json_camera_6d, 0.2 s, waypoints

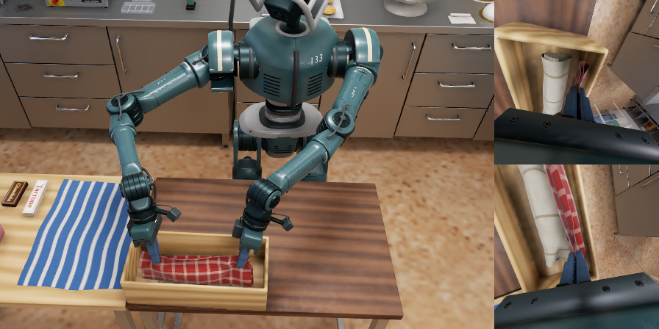R -235 239 1187, 15 89 43, -4 44 -90, 3. L -15 249 1182, -27 85 45, -5 45 -89, 3. Base. Camera 1171, 1 -70 -72
{"right": {"position": [-0.235, 0.239, 1.187], "rotation": [0.988, -0.113, -0.102, -0.041, 0.443, -0.896], "gripper": 0.003}, "left": {"position": [-0.015, 0.249, 1.182], "rotation": [0.961, 0.265, 0.079, -0.051, 0.451, -0.891], "gripper": 0.003}, "base": [0.000, 0.000, 0.000]}

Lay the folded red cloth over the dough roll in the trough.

{"right": {"position": [-0.235, 0.258, 1.220], "rotation": [0.989, -0.112, -0.102, -0.042, 0.446, -0.894], "gripper": 0.000}, "left": {"position": [-0.015, 0.268, 1.213], "rotation": [0.961, 0.265, 0.079, -0.051, 0.449, -0.892], "gripper": 0.000}, "base": [0.000, 0.000, 0.000]}
